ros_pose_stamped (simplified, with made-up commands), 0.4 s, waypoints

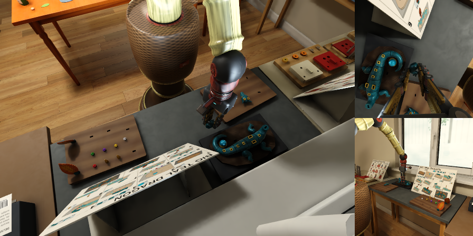R 590 -150 91, 0 0 -100, -98 -22 0, 24. Camera 806 -441 694, -43 27 -86, 56 83 -2
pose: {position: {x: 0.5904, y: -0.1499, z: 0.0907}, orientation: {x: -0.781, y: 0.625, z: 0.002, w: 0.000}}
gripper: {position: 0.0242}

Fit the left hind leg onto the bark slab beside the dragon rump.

pose: {position: {x: 0.6483, y: -0.1076, z: 0.0883}, orientation: {x: -0.955, y: 0.296, z: -0.002, w: -0.001}}
gripper: {position: 0.0154}
